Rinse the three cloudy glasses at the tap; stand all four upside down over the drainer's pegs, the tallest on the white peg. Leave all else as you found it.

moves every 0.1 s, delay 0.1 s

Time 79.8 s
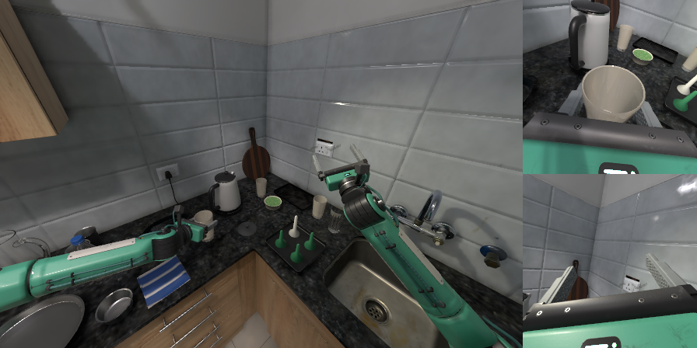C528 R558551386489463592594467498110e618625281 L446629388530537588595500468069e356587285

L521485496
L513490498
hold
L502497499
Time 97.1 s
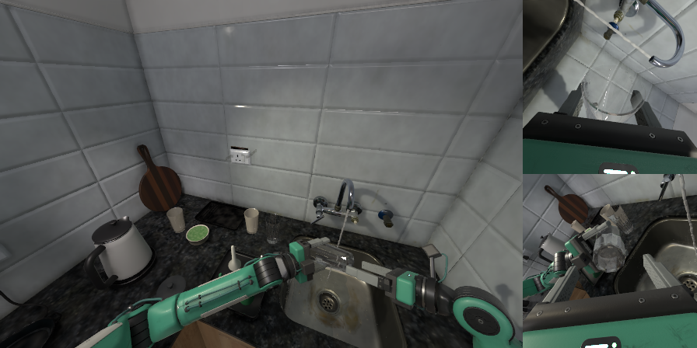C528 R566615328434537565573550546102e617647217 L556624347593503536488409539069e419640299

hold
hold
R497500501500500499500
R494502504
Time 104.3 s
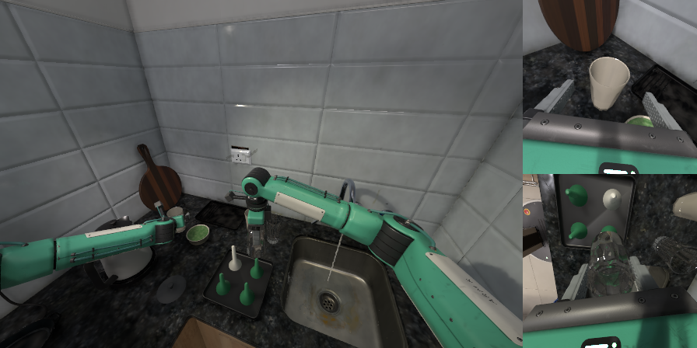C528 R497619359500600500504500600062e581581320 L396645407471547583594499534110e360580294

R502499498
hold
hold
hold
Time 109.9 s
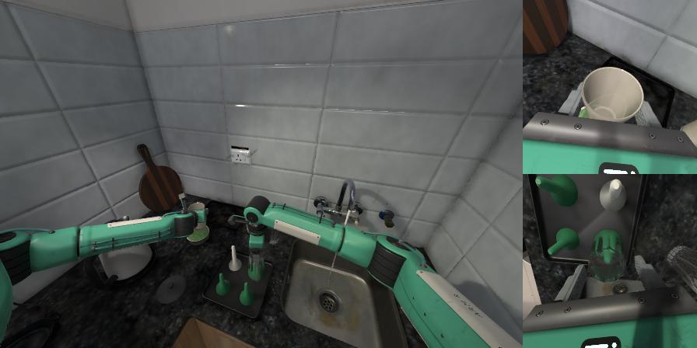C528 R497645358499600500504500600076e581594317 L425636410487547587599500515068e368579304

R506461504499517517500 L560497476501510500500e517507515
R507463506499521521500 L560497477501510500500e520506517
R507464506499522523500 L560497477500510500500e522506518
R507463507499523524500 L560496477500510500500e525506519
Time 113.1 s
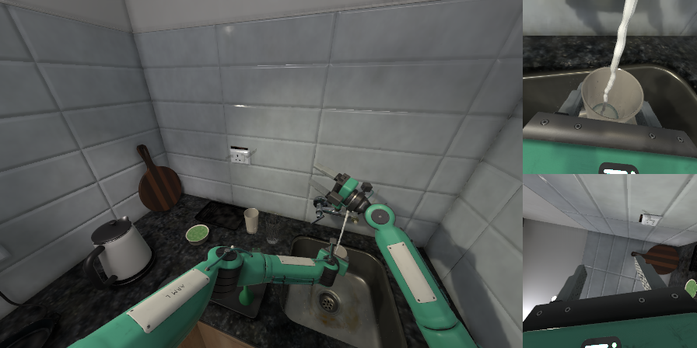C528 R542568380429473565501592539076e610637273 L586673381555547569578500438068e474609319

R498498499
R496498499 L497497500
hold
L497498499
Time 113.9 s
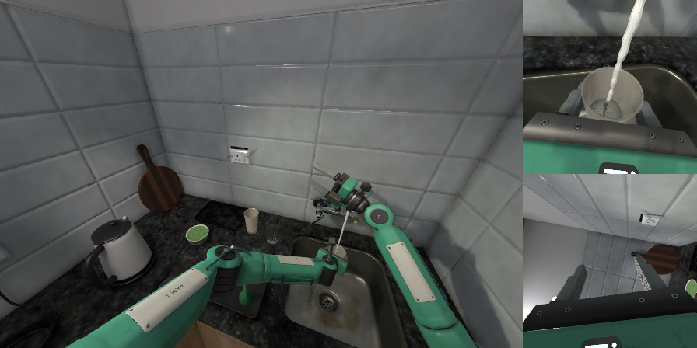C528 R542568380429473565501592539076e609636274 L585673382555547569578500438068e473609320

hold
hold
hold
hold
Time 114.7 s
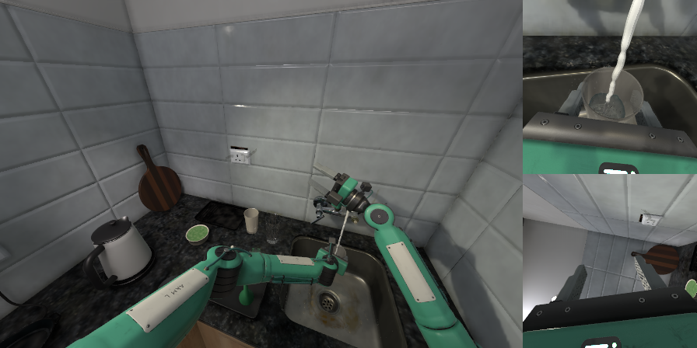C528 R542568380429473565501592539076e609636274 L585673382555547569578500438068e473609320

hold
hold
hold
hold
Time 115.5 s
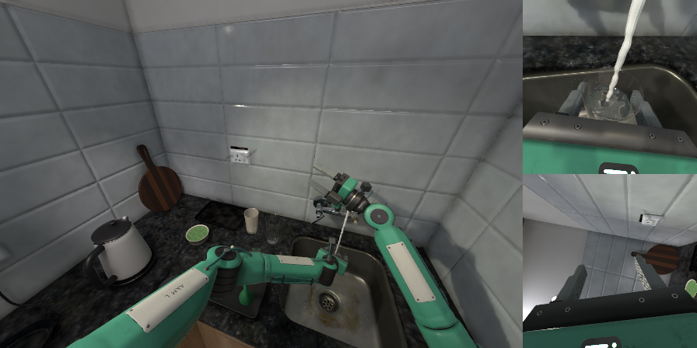C528 R542568380429473565501592539076e609636274 L585673382555547569578500438068e473609320

hold
L496497495499500499500
L492497490498500498500
L486498483496499496500
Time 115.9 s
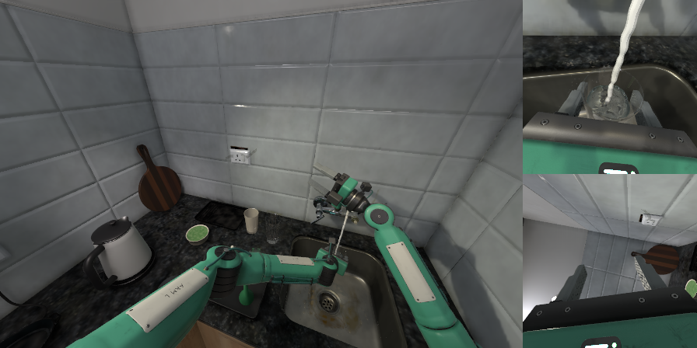C528 R542568380429473565501592539076e609636274 L585673381555547569578499438068e472609320

L483497476494499494500e474507505
L483495473492499491500e471508504
R499499497501500500500 L486493472489499488500e471511501
R501502491503500499500 L492490474486498485500e475513498
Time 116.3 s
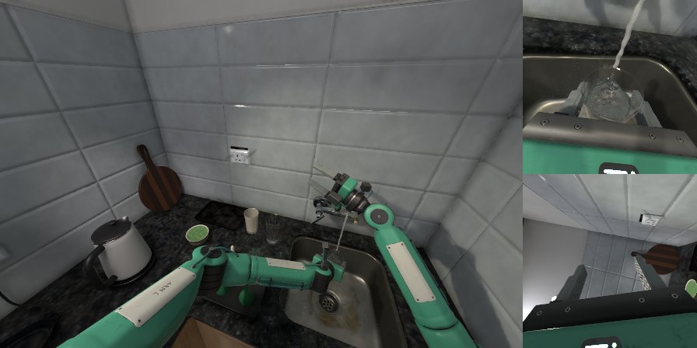C528 R542568380429473565501592539076e609636274 L579672372558548565579487440068e461612322

R504506482505499497500 L498486478484498483500e481513497
R508512469509498495500 L503485480483497482500e485515494
R512516458513497494500 L505484482482497481500e488516492
R514520449515496493500 L505483483482497481500e489517489
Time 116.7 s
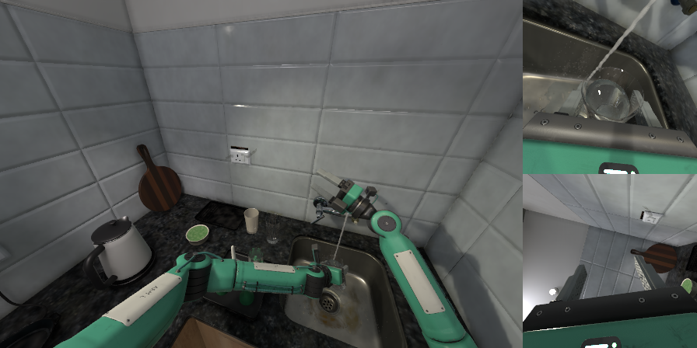C528 R545571373427471562504589546076e611640267 L578667363567547557574456449068e452617320

R516522444517495492500 L504482483482497481500e490518488
R516524443518495491500 L504482483482497481500e492520486
R515525444518496491500 L504483484482497481500e493521484
R514525449516497489500 L504482484482497480500e495522482
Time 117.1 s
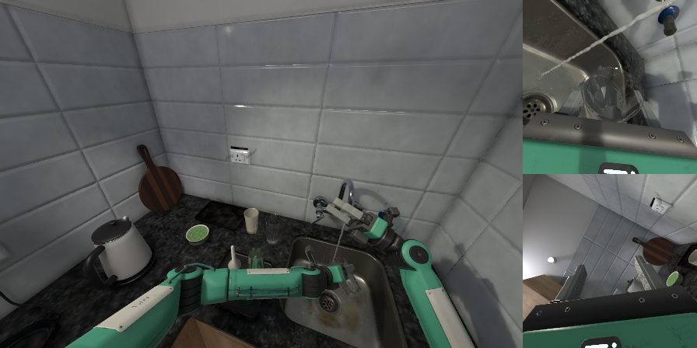C528 R552581351420466550510575566076e608650246 L580661356577541548559425469068e447625316

R512526455515498486500 L503482483482497481500
R510527462514499482500 L498481484482497482500
R508529469512500479526 L492479485483498482500
R506529477510503476500 L483478487484499483500
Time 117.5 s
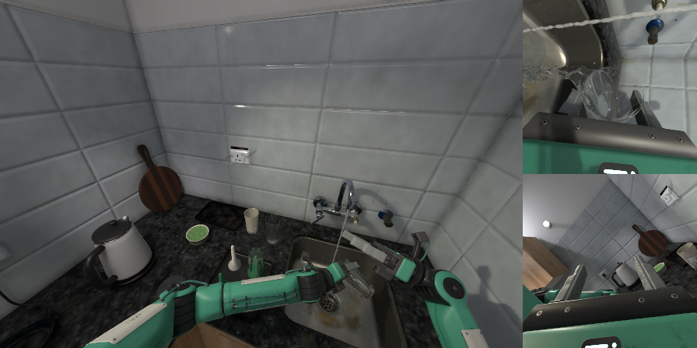C528 R558592332413473541521555581076e608653228 L582654350585531542536407495068e444635308

R505530484510505473500 L476477488485500484500
R504531488509506471500 L469475488486501484500
R504531491508507471500 L465475488486501484500
R504530492508507471500 L464475489486502485500e463501492
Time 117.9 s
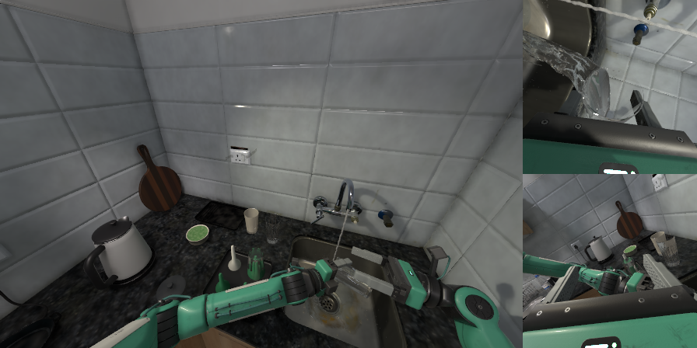C528 R561606324411501545543529585102e616648217 L573645344591518537512402517068e433640301

R504528493507507472500 L466476489487502486500e466499493
R505524495506507476500 L471479491489501488500e472500492
R504519495505505480500e506494489 L477484492491501491500e479501492
R502512496503503487500e503497494 L484488495494501494500e486500494
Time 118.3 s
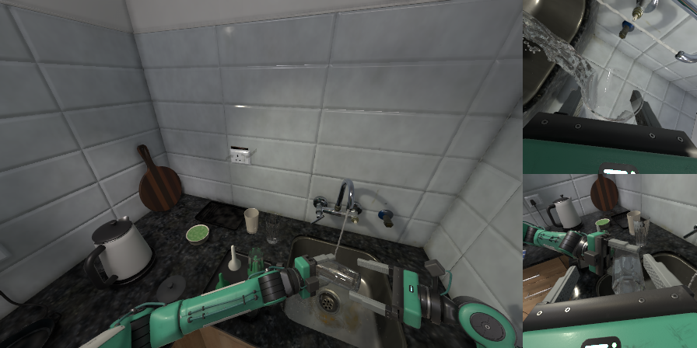C528 R564618322422529556558499581102e623642209 L559635340594506533493407535068e418641297

R501507498502502492500 L490493497497500496500e491500497
L495496498e496499499
L498498499499500499500e499500500
hold
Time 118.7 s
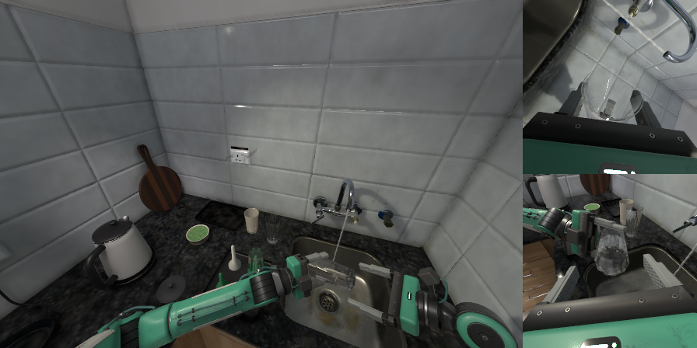C528 R565622321429537560560488579102e624641206 L554632339595502532488410541068e414641295

hold
hold
hold
L499499498
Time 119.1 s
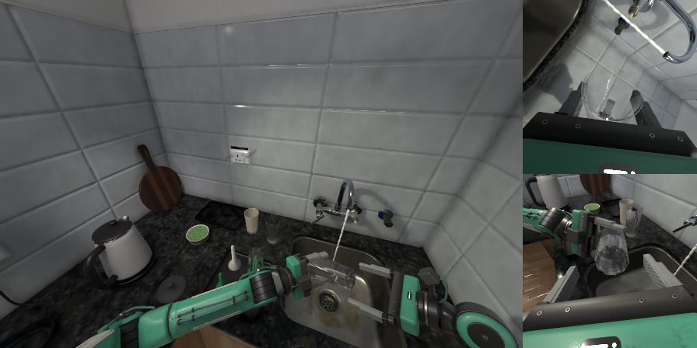C528 R565622321429537560560488579102e624641207 L554632339595502532488410541068e414641295

hold
hold
hold
hold
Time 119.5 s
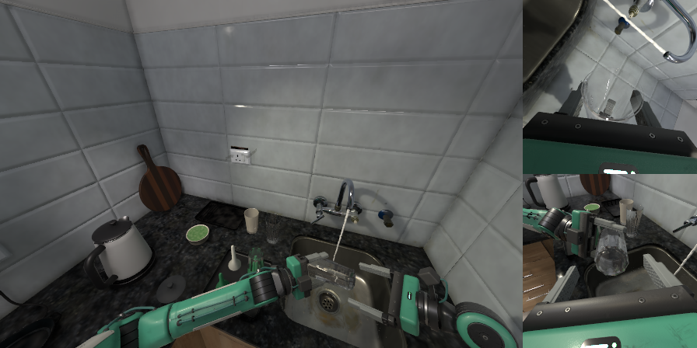C528 R565622321429537560560488579102e624641207 L554632339595502532488410541068e414641295

R497500500
R495502503
R491504507
R487506511
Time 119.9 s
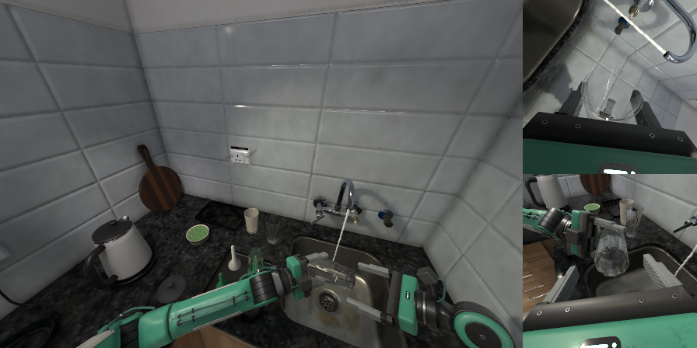C528 R564623322429537560560488579102e624642207 L554632339595502532488410541068e414641295

R483508513
R482509514
R485508512500499500500
R489505509500499500460
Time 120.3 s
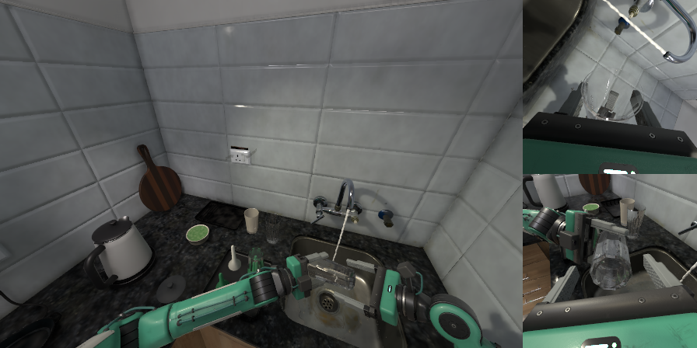C528 R558626328429537560560488579102e620645214 L554632339595502532488410541068e414641295

R493502505500500500460
R497500501500500500460
R499500499500500500478
L500498499
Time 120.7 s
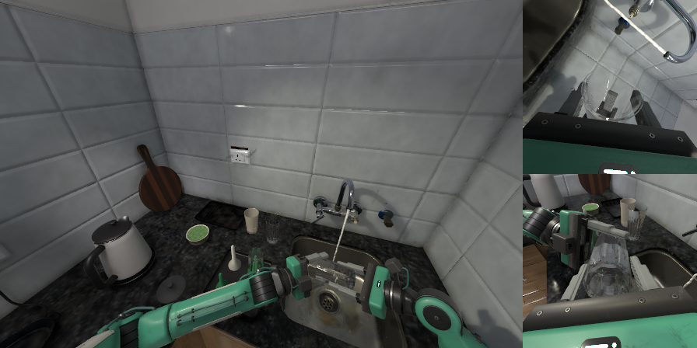C528 R555628331428537559560488579064e619646217 L554632338595502532488410541068e414641294

L500498499500500499500
hold
R498499499
hold
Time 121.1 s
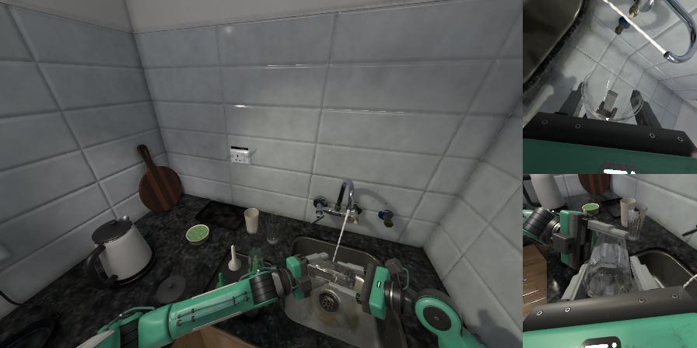C528 R555628330428537559560488579063e619646217 L554632338595502532488410541068e414641294

hold
hold
hold
hold
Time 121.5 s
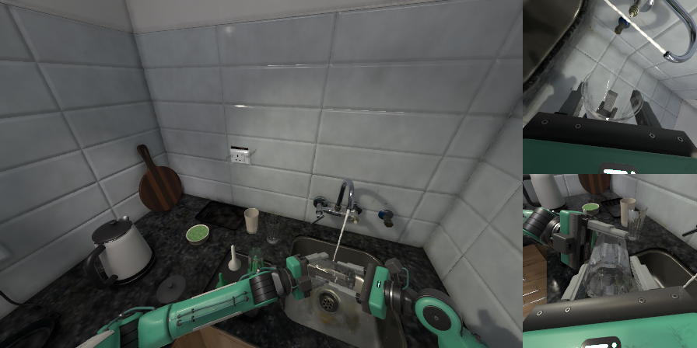C528 R555628331428537559560488579063e619646217 L554632338595502532488410541068e414641294

hold
L500498499500500500540
L500498499500500500540
L500500499500500500533
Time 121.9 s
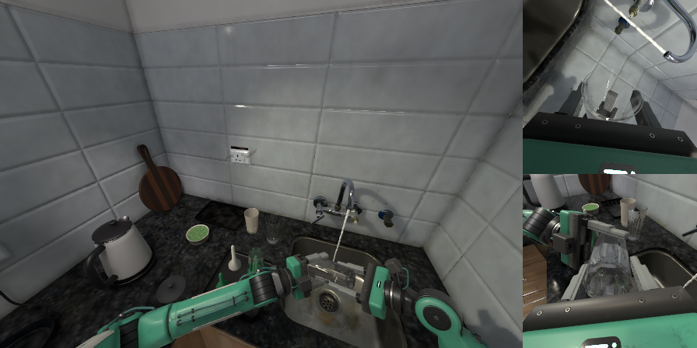C528 R555628330428537559560488579063e619646217 L554632338595502532488410541077e414641295

hold
hold
L498499499
L497499499
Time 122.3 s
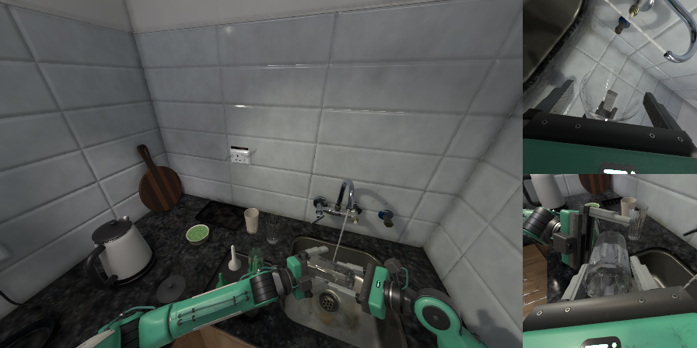C528 R555628331428537559559489580063e619647217 L554632338595502532488410541110e414641295

L495499498
R501497497 L488499495
R504496494 L478498492
R508492490 L468497492501500502500
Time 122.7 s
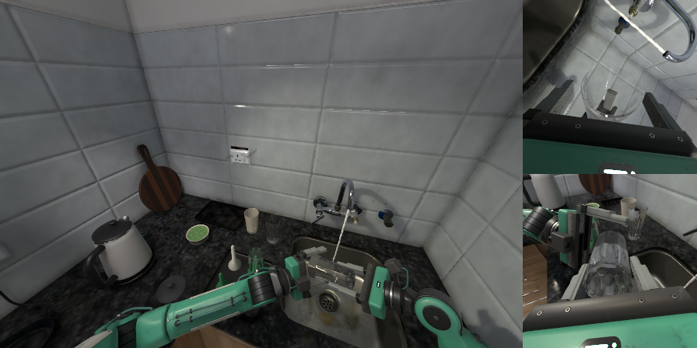C528 R555628330428537559559489580063e619646217 L552632338595502532488410541110e412641294

R512488486501499501500 L461493494503499506500
R505485486501496504500e504495493 L458488501505498512500
R491482492501493508500 L457484509507498519500
R473480500500490512500 L458480516508498524500
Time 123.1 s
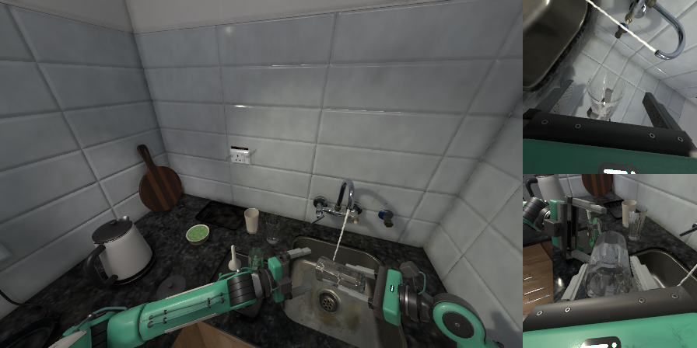C528 R559624326426535557558489581063e622644213 L537629336594510534496407538110e396634294

R458480508500487514500 L458478520509497526500e468427538
R452481512501486512500 L458476522510498527500e472425532
R452482510502486508500 L458476523511500527500e477426524
R456483507502486503500 L457475523512502527500
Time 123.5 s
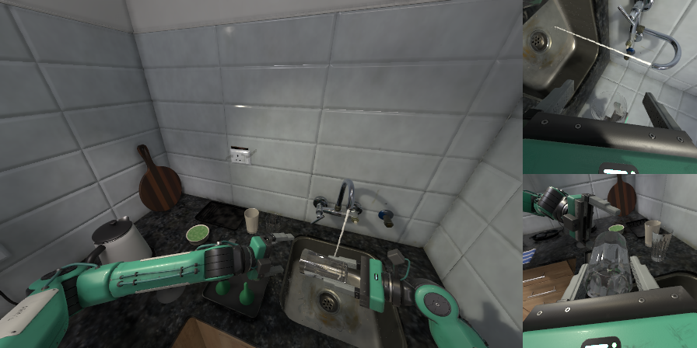C528 R546617327413522545546498589063e616648226 L521622343585535539525407528110e382606307

R461485505502488497500 L457475524512504526500
R466488504503489490500e495493550 L458475526512506525500
R471491503505490483500 L458475528512508525500
R476492502506491478500 L458475529511510524500
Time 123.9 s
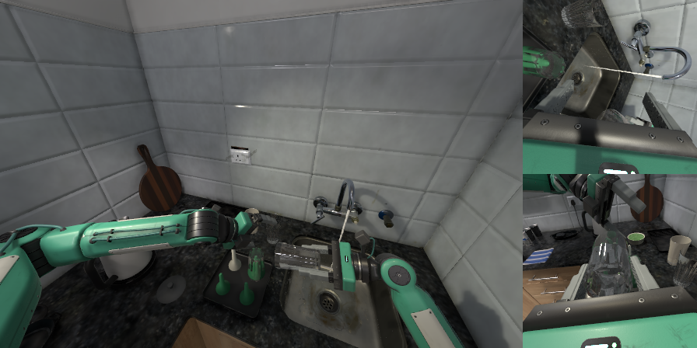C528 R526610331406523526526494597063e612648246 L500610355566560545564424508110e373578311

R480493500506492475500 L458475530511511524500
R482493499506493473500 L459476529511512523500
R482493500507493472500 L462477527511512522500
R482492500507493472500e486464560 L467480523510510519500e497481496
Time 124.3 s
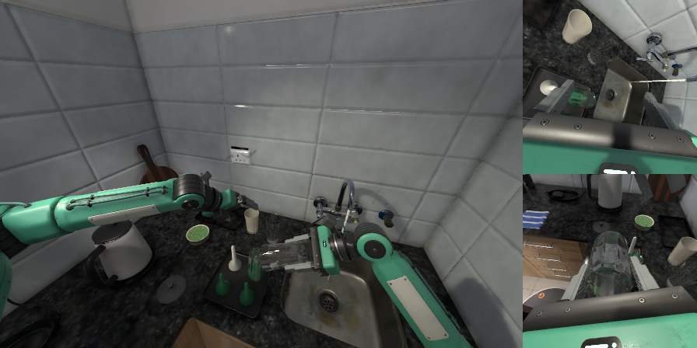C528 R517608331417553518508479597063e614637270 L482600368550574546586451485110e368563307

R483492500506492473500e479463557 L474484518507507515500e499485498
R484493500506491473500e476461552 L482489512505505510500e500491499
R484494501506489475500e478459546 L491494506503503506500
R484497501506487478500e484451541 L496496502
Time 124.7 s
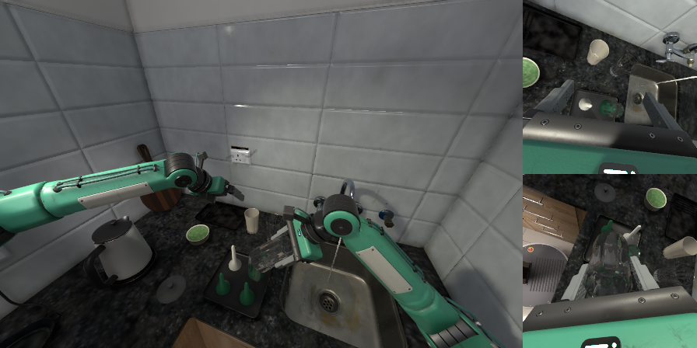C528 R510606332440578517488471595063e606620294 L470593376539579548592473471110e367556305

R484501501505484480500e490447536
R484504501503481482500e492445530
R484507501501479484500e488454524
R484511502500477486500e480471518
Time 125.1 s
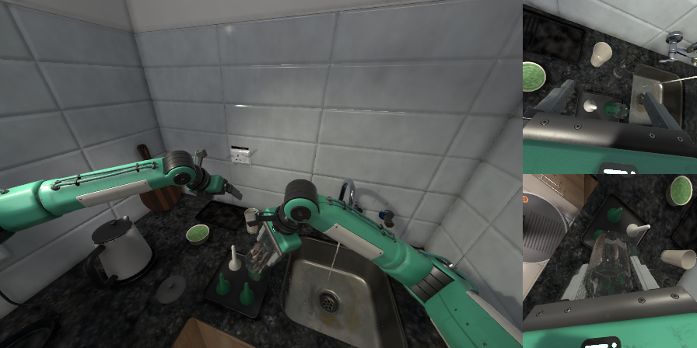C528 R502607333469594513454473585063e600598310 L469593377537579549592476469110e367556305

R484514502500475487500e479477515
R484514502499474488500e478474514
R485514502499474489500e475479512
R486513502499476490500
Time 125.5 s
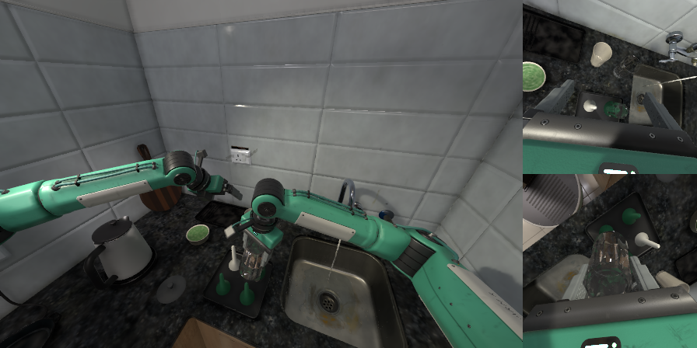C528 R495613334486599504422486562063e591585317 L469593377537579549592476469110e367556305

R488510501499480492500e477490507
R492507501499486494500e483485506
R496504500500491496500e491486504
R499501499500495498500e497491502
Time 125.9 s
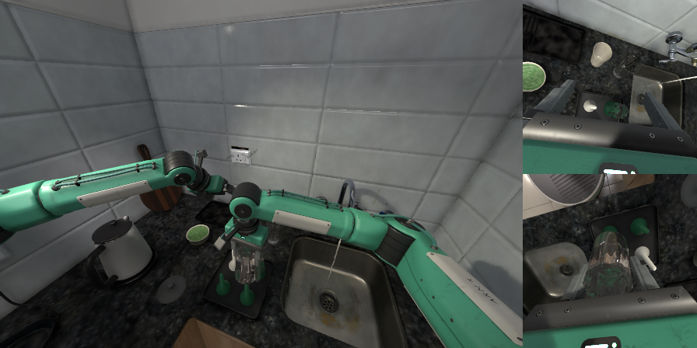C528 R489619335499600500407499536063e581580321 L469593377537579549592476469110e368556305

hold
hold
L501499499
hold
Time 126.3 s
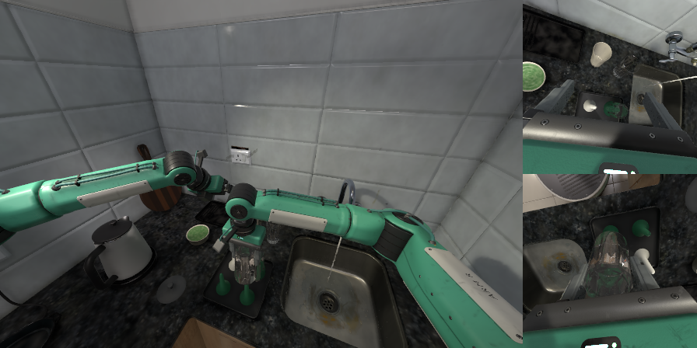C528 R489619335500600500405500531063e580577321 L469593377537579549592476469110e367556305

hold
hold
R502499498 L503499498
R503499498
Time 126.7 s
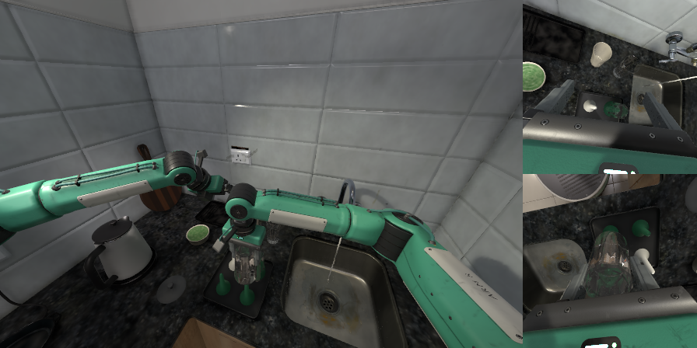C528 R489619335500600500405500532063e580577321 L469593377537579549592476469110e368556305

hold
hold
hold
R500502499
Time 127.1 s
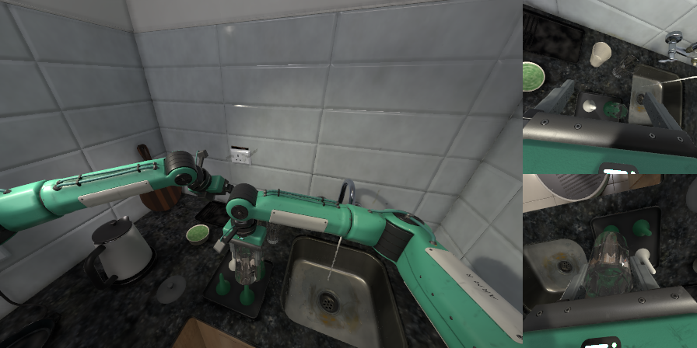C528 R489619335500600500405500532063e581577321 L469593377537579549592476469110e368556305

R500508499501500500500
R501517499
R501525499502500500500
R500533499502500499500
